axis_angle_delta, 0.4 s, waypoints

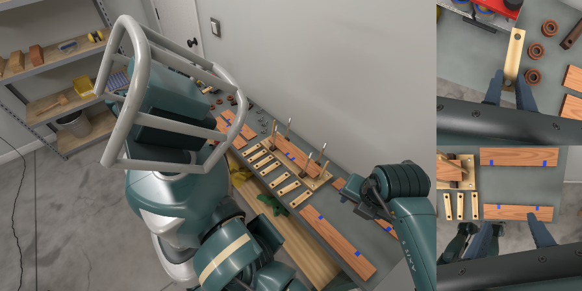R 374 -278 216, 24 8 -97, 26 -97 -1, 57. L 367 600 86, 49 8 -87, 16 -99 0, 21. Base. Camera 6 -294 750, 27 59 -76, 84 -53 -11

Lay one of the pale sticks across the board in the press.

right position: 0.0 0.0 0.0; rotation: -0.90 0.21 0.37 0.3
left position: 0.3 -15.3 3.8; rotation: -0.05 0.07 -1.00 2.7; gripper: 0.0
